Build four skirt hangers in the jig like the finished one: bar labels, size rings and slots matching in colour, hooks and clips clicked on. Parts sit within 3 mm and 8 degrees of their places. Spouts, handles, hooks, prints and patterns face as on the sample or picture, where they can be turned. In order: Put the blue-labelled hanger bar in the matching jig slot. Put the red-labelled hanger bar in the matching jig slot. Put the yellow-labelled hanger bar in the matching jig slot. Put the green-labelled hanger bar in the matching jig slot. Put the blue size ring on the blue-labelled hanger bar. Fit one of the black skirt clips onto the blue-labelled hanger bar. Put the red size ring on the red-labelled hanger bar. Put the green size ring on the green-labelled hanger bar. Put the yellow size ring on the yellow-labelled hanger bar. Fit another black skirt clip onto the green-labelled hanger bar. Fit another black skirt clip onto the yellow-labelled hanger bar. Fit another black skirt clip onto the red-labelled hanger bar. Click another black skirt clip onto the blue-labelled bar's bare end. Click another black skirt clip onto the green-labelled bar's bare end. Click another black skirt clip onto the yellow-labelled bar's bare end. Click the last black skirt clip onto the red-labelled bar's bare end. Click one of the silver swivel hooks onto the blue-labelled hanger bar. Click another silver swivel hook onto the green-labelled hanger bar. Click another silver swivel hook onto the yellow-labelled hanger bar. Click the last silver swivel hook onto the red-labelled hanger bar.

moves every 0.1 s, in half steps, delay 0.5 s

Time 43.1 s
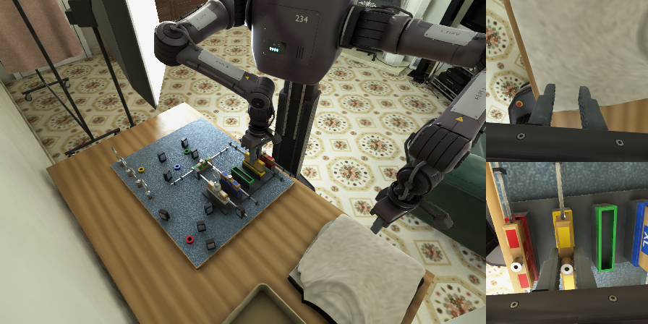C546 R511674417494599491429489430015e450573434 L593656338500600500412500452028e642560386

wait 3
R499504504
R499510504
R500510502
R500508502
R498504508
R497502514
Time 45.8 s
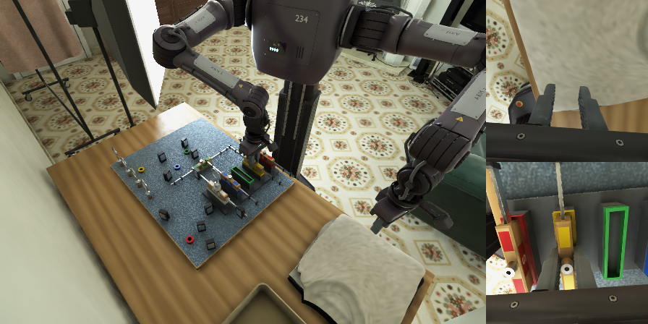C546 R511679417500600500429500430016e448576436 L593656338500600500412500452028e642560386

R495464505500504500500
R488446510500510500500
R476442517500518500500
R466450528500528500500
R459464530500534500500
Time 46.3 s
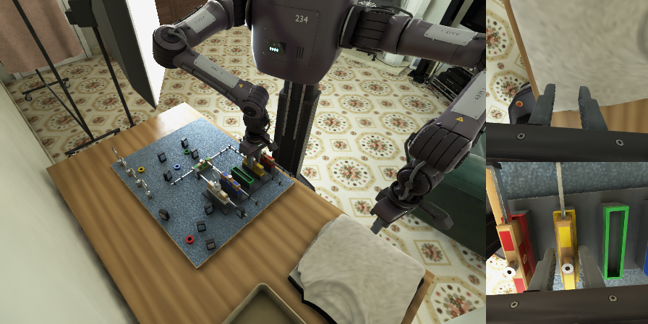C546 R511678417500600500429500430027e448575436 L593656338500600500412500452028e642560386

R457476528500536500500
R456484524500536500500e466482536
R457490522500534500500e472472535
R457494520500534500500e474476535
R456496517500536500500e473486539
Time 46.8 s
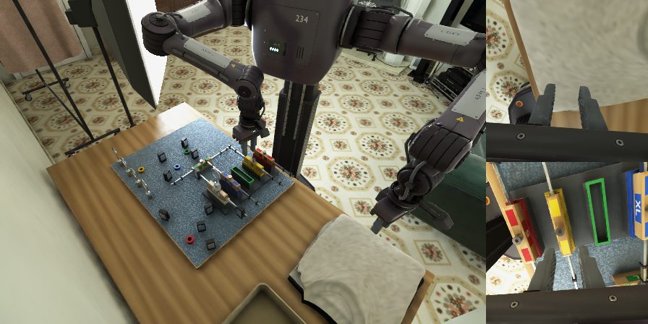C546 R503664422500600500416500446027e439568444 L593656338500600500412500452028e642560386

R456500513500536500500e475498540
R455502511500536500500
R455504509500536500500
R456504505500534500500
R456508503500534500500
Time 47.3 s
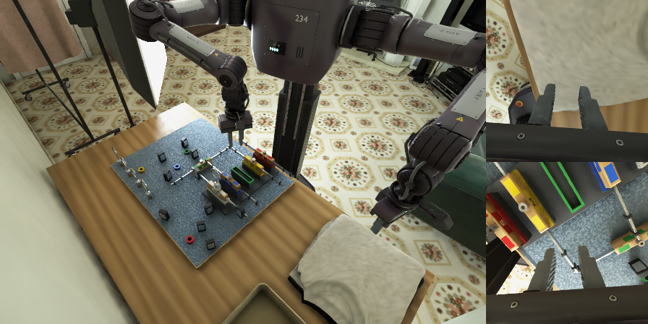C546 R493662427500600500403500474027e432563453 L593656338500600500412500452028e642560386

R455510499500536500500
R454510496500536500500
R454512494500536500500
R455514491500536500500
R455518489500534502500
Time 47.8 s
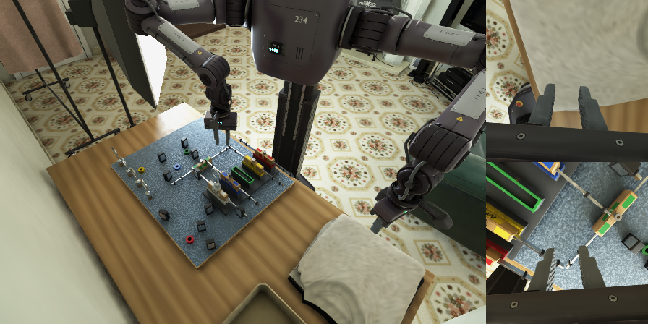C546 R480663429500600500400500509027e425563465 L593656338500600500412500452028e643560386

R456520485500534502500
R455524482500536500500
R457528483500534500500
R463532482498528500500
R472532486498520500500
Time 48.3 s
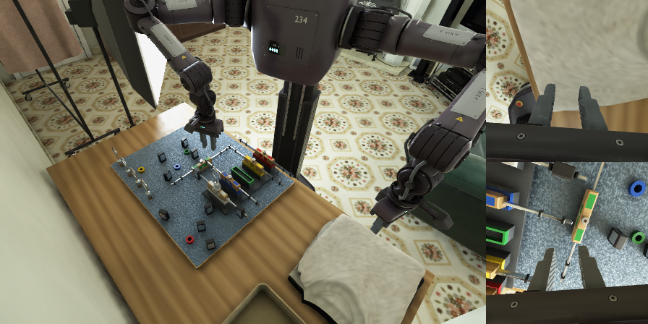C546 R468667426500600500410500543027e421566474 L593656338500600500412500452028e643560386

R485528493500512500500
R494518499500506502500
hold
hold
hold
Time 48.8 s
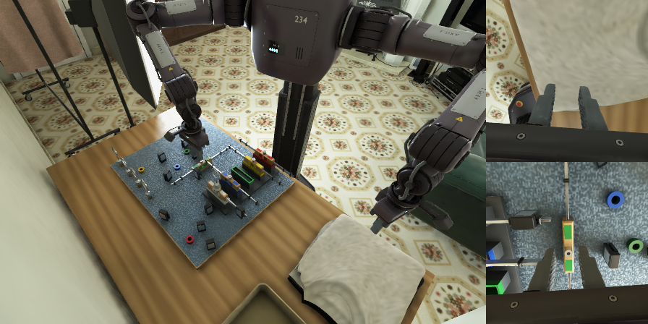C546 R456676421500600500428500569027e421570476 L593656338500600500412500452028e643560386

R500510502
R500524500
R500536502
R500540502
R502534502
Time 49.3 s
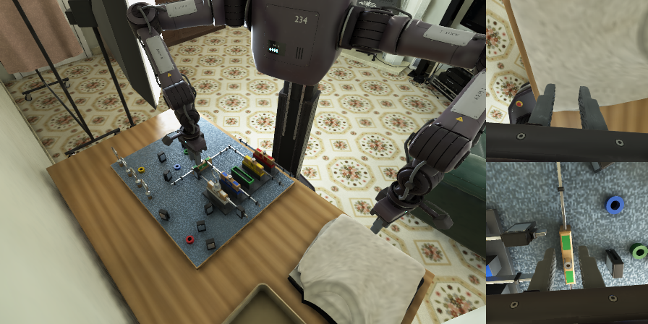C546 R455678420499600500430500571027e421572475 L593656338500600500412500452028e643560386

R502522502
R499510504
hold
hold
R500498502500500498473
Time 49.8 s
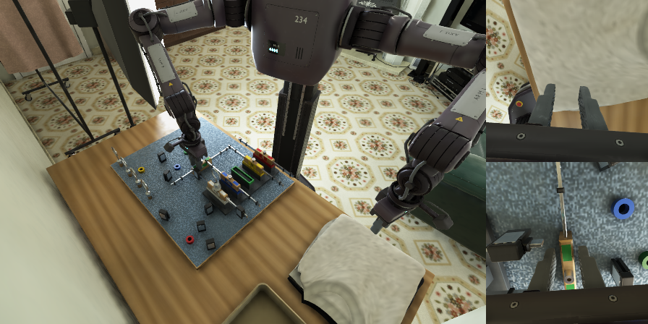C546 R455687420499600500430500571027e422576472 L593656338500600500412500452028e643560386

hold
hold
hold
hold
hold
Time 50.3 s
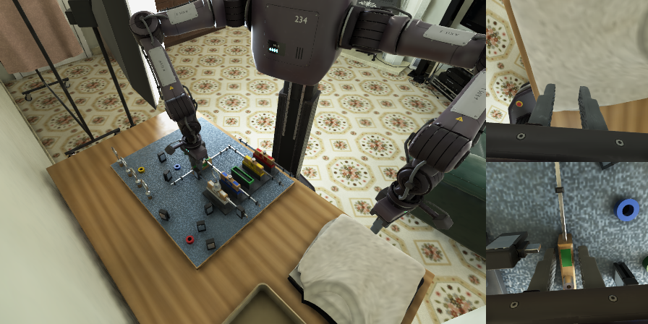C546 R455689420500600500430500571027e423577472 L593656338500600500412500452028e643560386

hold
hold
R500488502
R502474502
R504452503500498500500
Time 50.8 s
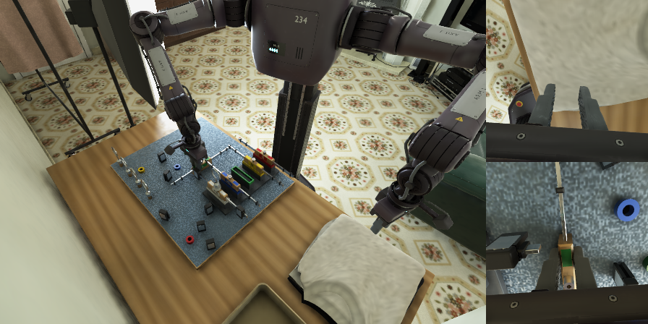C546 R455689420500600500430500571015e423577472 L593656338500600500412500452028e643560386

R505432505500496500500
R513414507500490500500e494456511
R523408509500482502500
R535412509502474502500
R543426511504468501500
R545444509502466502500e510464473
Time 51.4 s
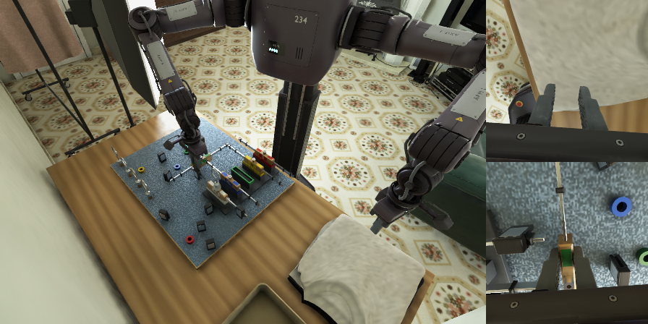C546 R456679420500600500428500570015e421572475 L593656338500600500412500452028e643560386

R545460508502466502500e513458466
R543472507502466502500e513468466
R542480503500464502500e518480463
R543486499500464500500e521476459
R541494498502466500500e526472454
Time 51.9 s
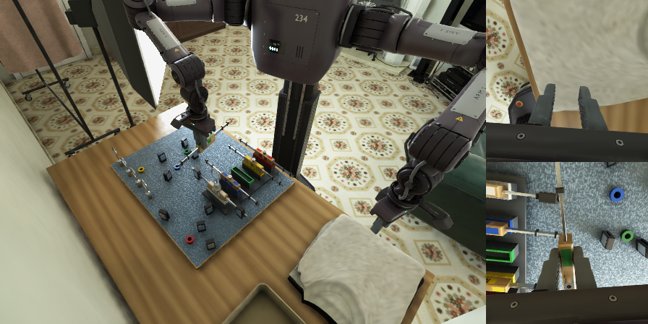C546 R465657422498600500413498549015e422561473 L593656338500600500412500452028e642560386

R540498494500466502500e528480453
R540500492500464502500
R539504490500466502500
R537508487500466502500
R536512483498464502500
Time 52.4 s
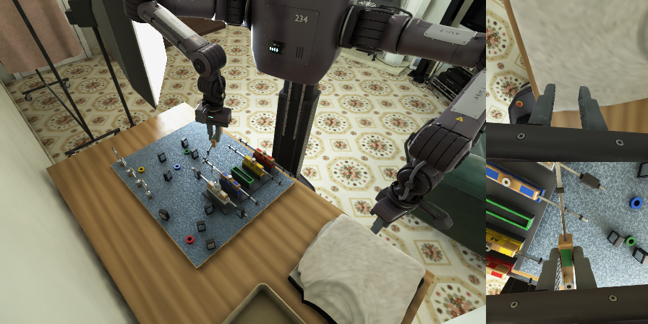C546 R476652422496600500402496521015e425555465 L593656338500600500412500452028e642560386

R535514481498464502500
R533518480500466502500
R534520476500466502500
R534522474498466502500
R532526472498466502500
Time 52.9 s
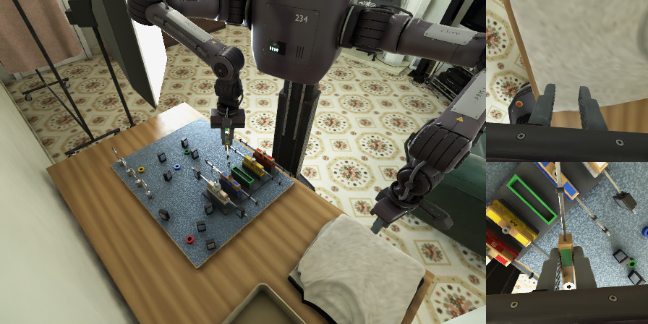C546 R487654419494600498401494487015e433552453 L593656338500600500412500452028e642560386

R531532470498464502500
R529536467498466502500
R525540468498470502500
R522540474498476500500
R513534484498484500500
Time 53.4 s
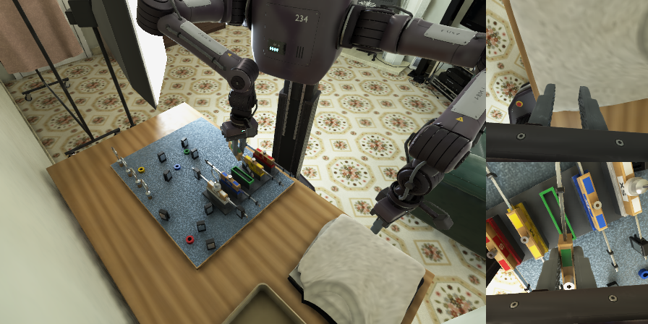C546 R498661411493600495413491451015e444556440 L593656338500600500412500452028e642560386

R506524493498492500500
R500512500
hold
hold
hold
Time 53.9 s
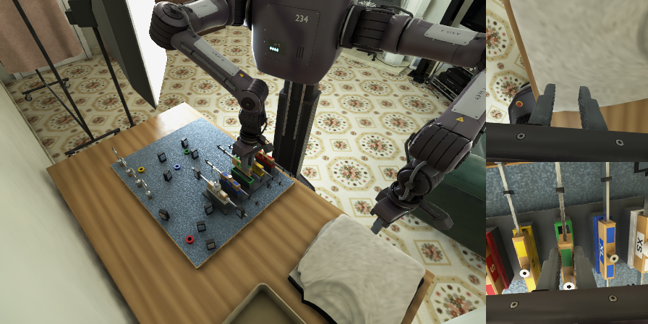C546 R505672402494599492429490431015e452562433 L593656338500600500412500452028e642560386

R500502502
R500508502
R499510504
R499508504
R500504508
R499500512500498500500
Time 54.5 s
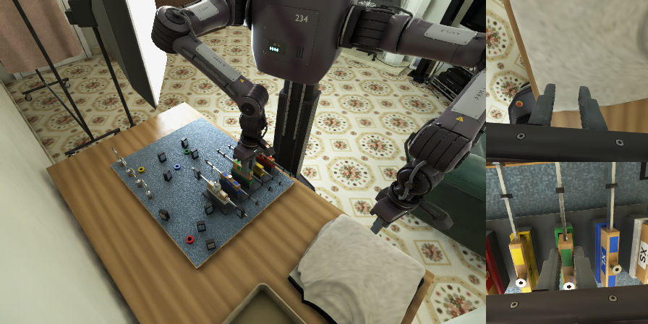C546 R505674402494599491429490430015e453563433 L593656338500600500412500452028e642560386

R498500510
R500502508504500499500
R499508504509500496500
R500512502514498493500
R500510502512500492500
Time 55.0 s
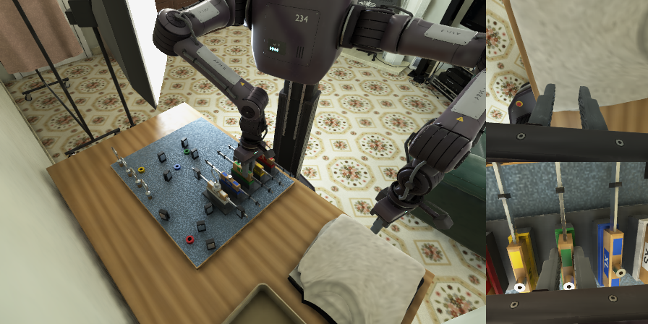C546 R505676403494599491429489430015e453564432 L593656338500600500412500452028e642560386

R500506502508500493500
R500502502
hold
R500498502500500500500
hold
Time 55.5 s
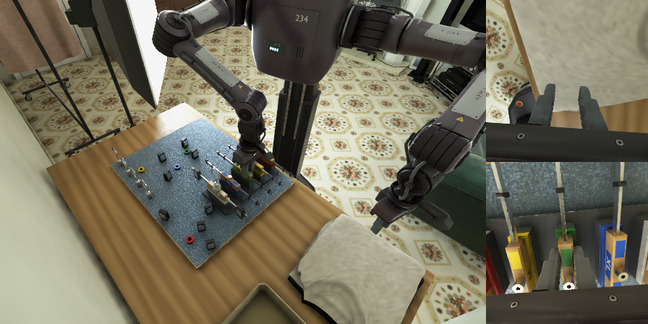C546 R504678402498600498429497429015e452566433 L593656338500600500412500452028e642560386

R500498502500500500512
hold
hold
hold
hold
hold
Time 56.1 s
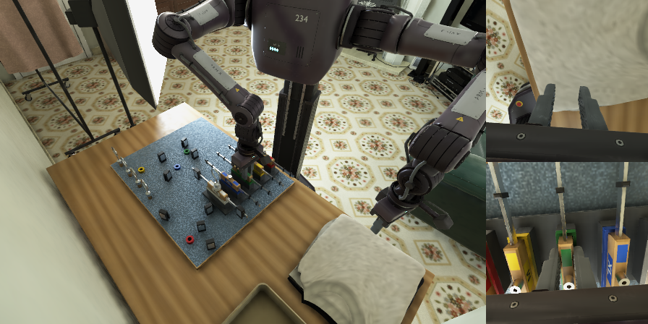C546 R504679402500600500429500429015e452567433 L593656338500600500412500452028e642560386

hold
R499490504
R497478504500500500512
R491458504500504500500
R480444510500508500500
R451446518500516500500
R427458528500526500500
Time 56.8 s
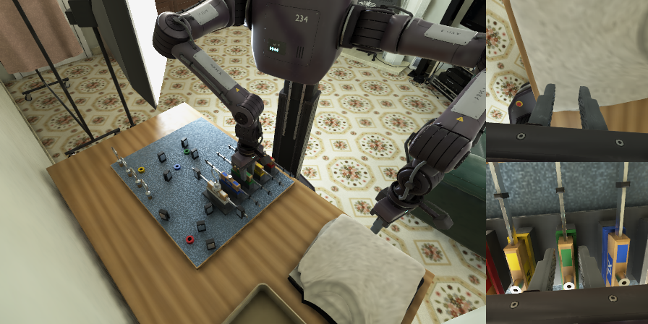C546 R505678402500600500429500429027e452567433 L593656338500600500412500452028e642560386

R411476532500532500500
R407492534500534500500
R408504532500534500500
R408510532500534500500
R408516532500534500500
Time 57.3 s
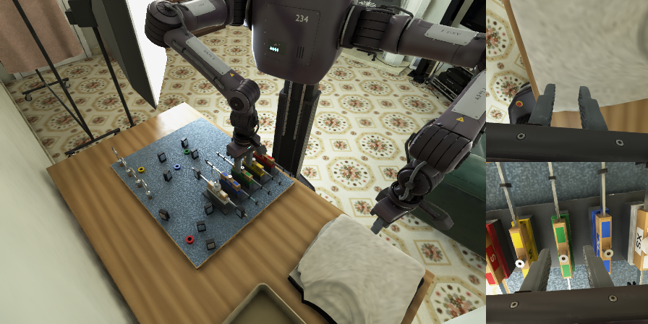C546 R497666405500600500423500436039e442558442 L593656338500600500412500452028e642560386

R407520534500534500500
R409524534500534500500
R409526532500534500500e474526566
R409530532500534502500e479526563
R414534531500532502500e485524552
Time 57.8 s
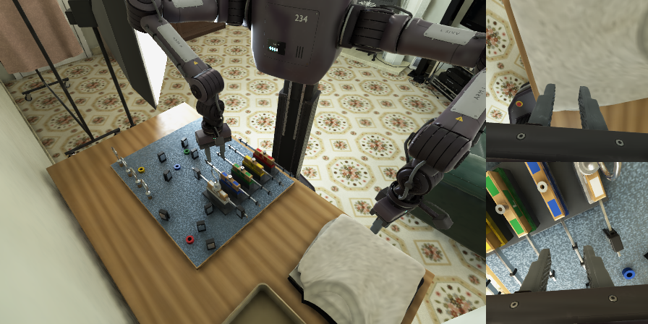C546 R471666413500600500406500465039e427559462 L593656338500600500412500452028e642560386

R425534525500526500500e491528543 Le493498494
R442532523500520500500e495530532
R462524515500514500500e497518514 Le495500495
R480518508500508502500
hold
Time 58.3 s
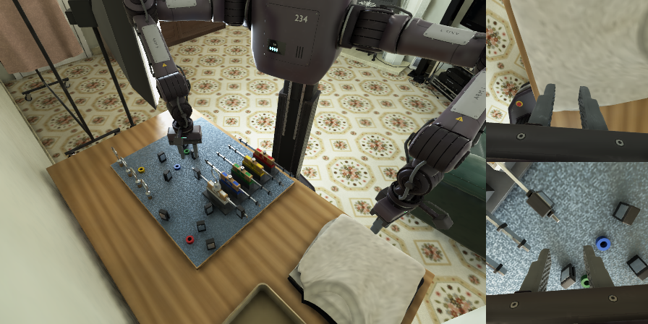C546 R448673421500600500400500494039e420563477 L593656338500600500412500452028e642560386

hold
hold
R500500502
R500502502
R500512502
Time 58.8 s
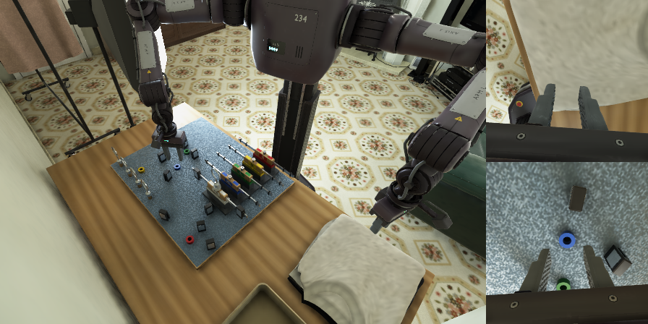C546 R434681426500600501401500512039e419569485 L593656338500600500412500452028e642560386

R502526500498500500500
R502538500
R500544502
R500538502
R502524502
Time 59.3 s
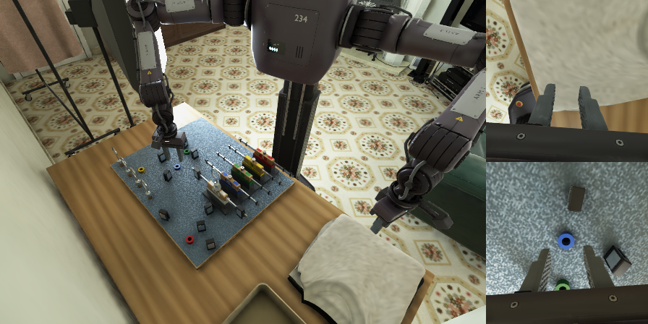C546 R434682426500600500401500512039e419570484 L593656338500600500412500452028e642560386

R502510502
hold
hold
R500498502500500500461
hold
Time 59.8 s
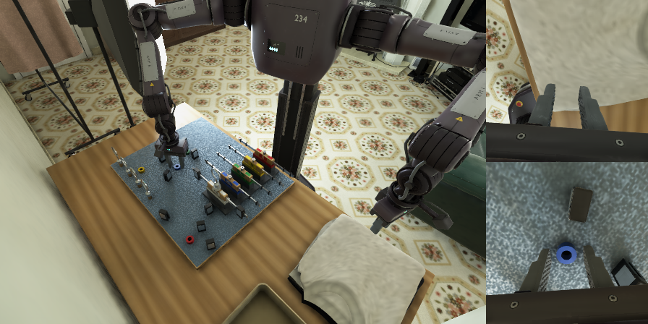C546 R434692425500600500401500512039e420574481 L593656338500600500412500452028e642560386

hold
hold
hold
hold
hold
hold
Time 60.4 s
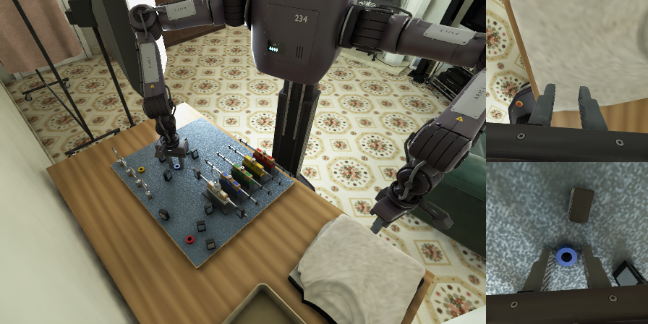C546 R434692425500600500401500512023e420575481 L593656338500600500412500452028e642560386

R502490502
R502478502
R507460497500504498500
R518444494500506498500
R536434483499512496500
R555434473499520494500e502476482
R568442467499524494500
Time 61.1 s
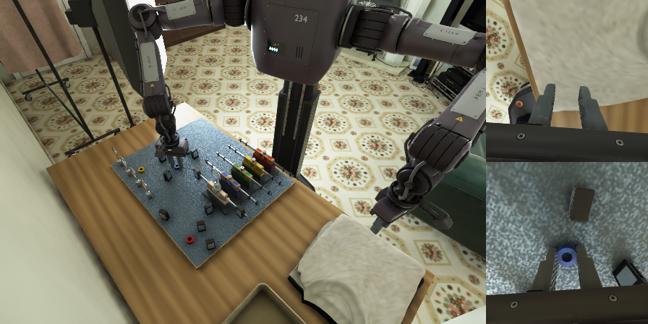C546 R434690425500600500401500512022e420574482 L593656338500600500412500452028e642560386

R577454463498526491500
R582464460498528491500
R584470458498530491500
R587478457496530491500
R587482457494530491500
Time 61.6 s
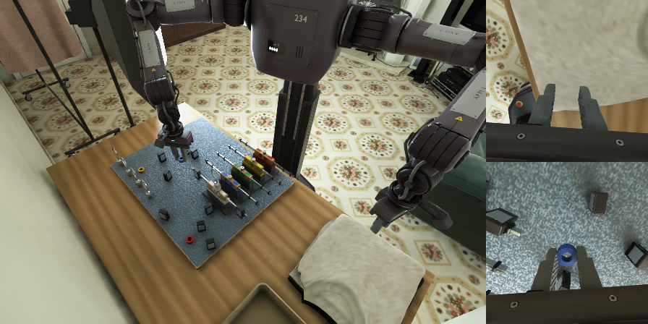C546 R446674419504600498404504526022e420568480 L593656338500600500412500452028e642560386

R587488457494530491500e521512449
R585494457493530492500e526508442
R573500462495526495500e525512450
R560504470495522495500
R537510481497514495500
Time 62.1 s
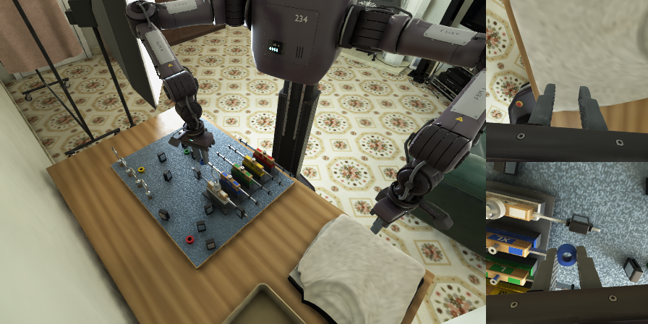C546 R467667408510599494414512550022e422569471 L593656338500600500412500452028e642560386

R518512494496506497500
R506506499
hold
R500498502500500500500
hold
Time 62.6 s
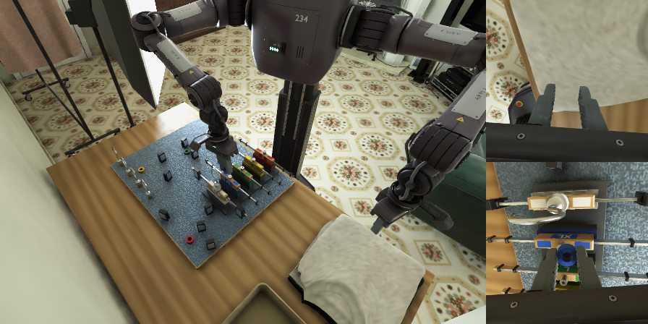C546 R488667397514598486430520569022e429574457 L593656338500600500412500452028e642560386

R500500502
R500506502500502500500
R498512502
R497512504
R499508504
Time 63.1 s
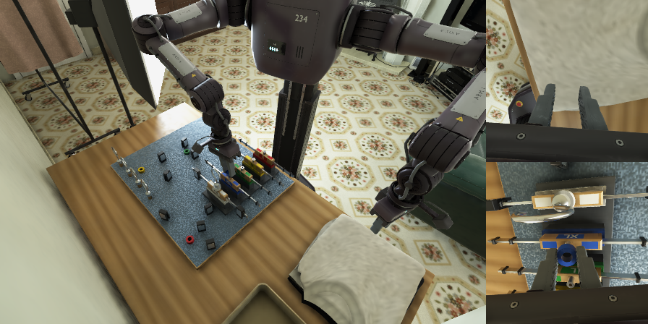C546 R489668396515598485431521569022e430574456 L593656338500600500412500452028e642560386

R502504500
R505502497
R504502499
R502502500502500502500
R500502502508500510500
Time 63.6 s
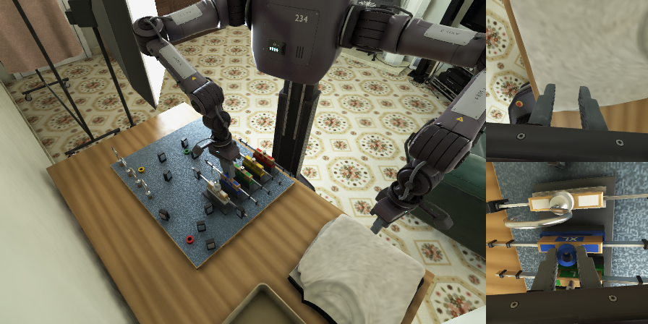C546 R489670396514598485431521570022e430576456 L593656338500600500412500452028e642560386

R500502502515500515500
R500506502519500518500
R500508502517500518500
R499506504510500510500
R497506504
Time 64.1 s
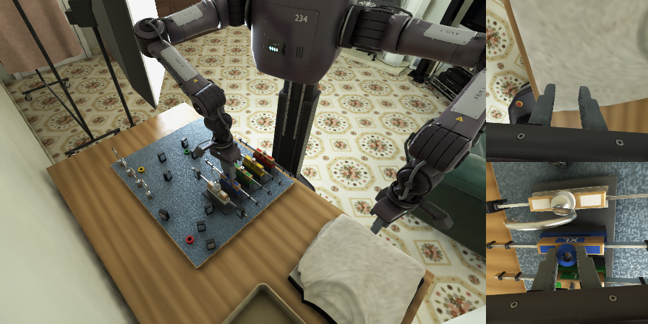C546 R489671396511599488431516570022e433576452 L593656338500600500412500452028e642560386

hold
hold
hold
hold
R500500502500500500513
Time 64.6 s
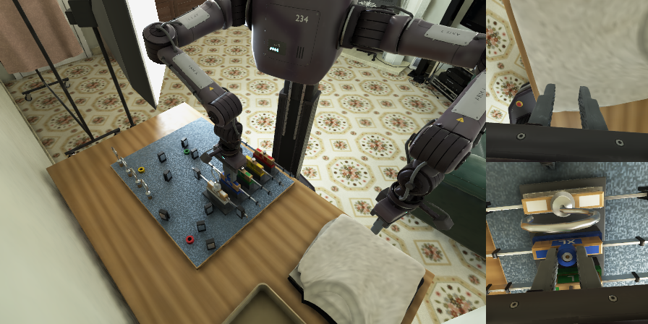C546 R490673396499600500430499571022e441576443 L593656338500600500412500452028e642560386

hold
hold
hold
hold
hold
R501492504
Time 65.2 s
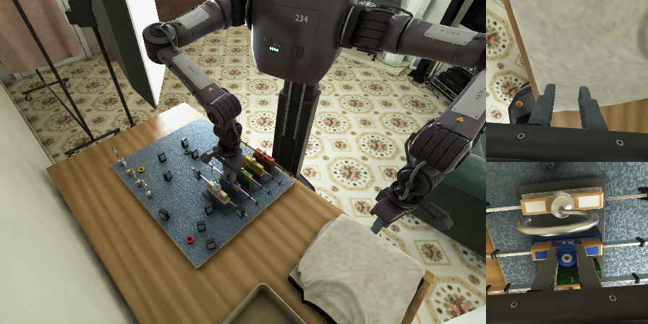C546 R489673396500600500430499571022e441576443 L593656338500600500412500452028e642560386

R502480502
R504466489498502500493
R515456466500504500500e524464472
R520448445500506500500e544438454
R520440424500508500500e557432453
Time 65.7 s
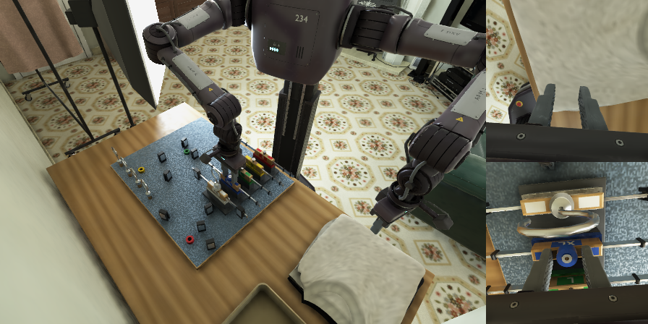C546 R489673396500600500430499571035e441576443 L593656338500600500412500452028e642560386

R500440420500510500500e555436462
R468448428500514500500e537456479
R435466448498514500500
R412502480498512500500
R412540500498510500500
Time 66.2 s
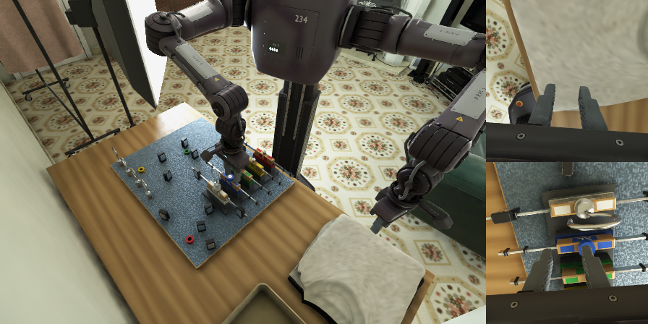C546 R493660384500600500433500574028e449563435 L593656338500600500412500452028e642560386

R433574508500506500500
R463588509500504500500
R489586506
R499568504
R499542504
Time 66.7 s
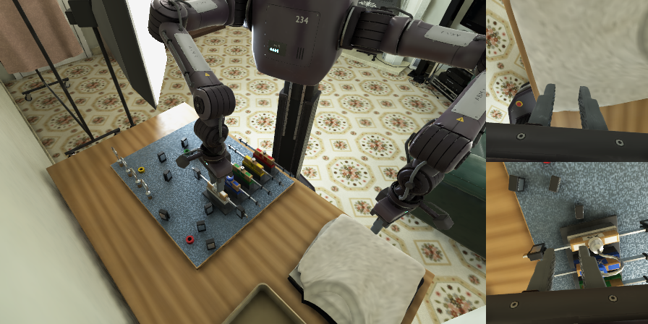C546 R476658372500600500442500582028e449559435 L593656338500600500412500452028e643560386

R497520504
R499508504
hold
hold
hold
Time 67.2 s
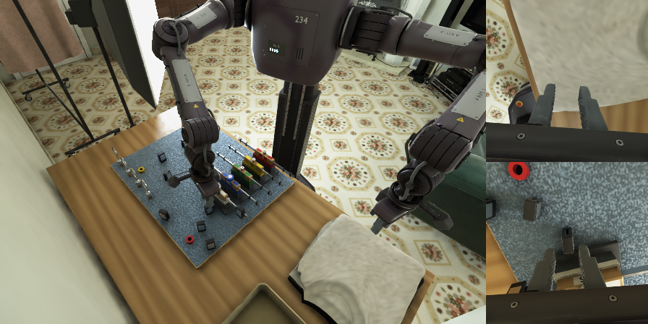C546 R471678372500600500444500583028e450571434 L593656338500600500412500452028e643560387

R499508504500494500500
R499518504500490500500
R499528504
R499532504498496500500
R499526504
R499516504500500500500
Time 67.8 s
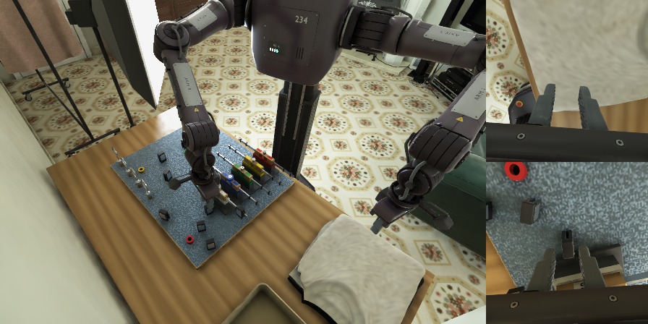C546 R471679373500600500444500583028e450572434 L593656338500600500412500452028e643560386

hold
hold
R500498502500500500472
hold
hold
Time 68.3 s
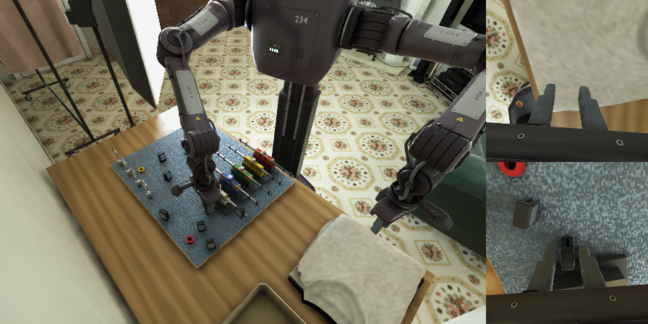C546 R471686373500600500439500579028e452576434 L593656338500600500412500452028e643560386

hold
hold
hold
hold
hold
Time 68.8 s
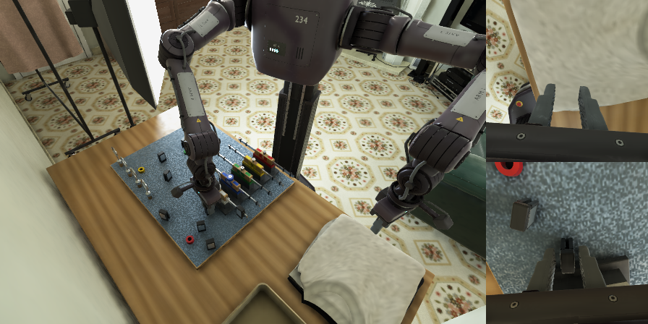C546 R471687373500600500440500580028e453577433 L593656338500600500412500452028e643560386

R499486504
R499472504
R502448500498498500500
R506426499500494500500
R509408494500486500500
R519402490500478500500
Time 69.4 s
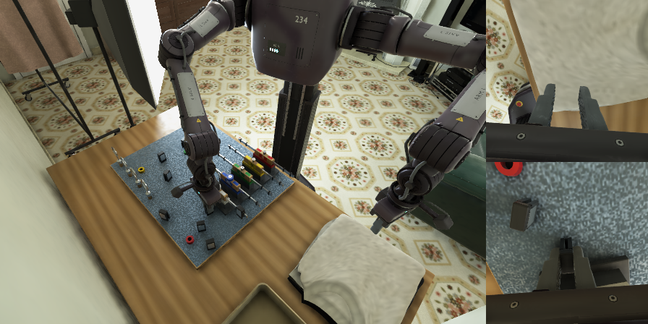C546 R471686373500600500439500580014e452576433 L593656338500600500412500452028e643560386

R524414485500470502500
R528434481500464502500
R530452482498464502500
R530464486498464502500
R529476490498462500500
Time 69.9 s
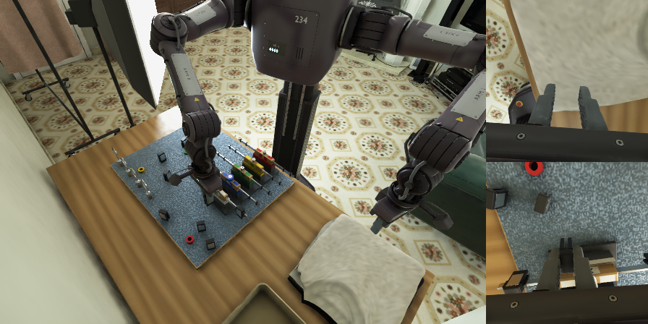C546 R473668371500600499433500574014e450567435 L593656338500600500412500452028e643560386

R528484492498464500500
R528490496498464502500
R528494496498464502500
R529500498496464499500
R528502502496462499500
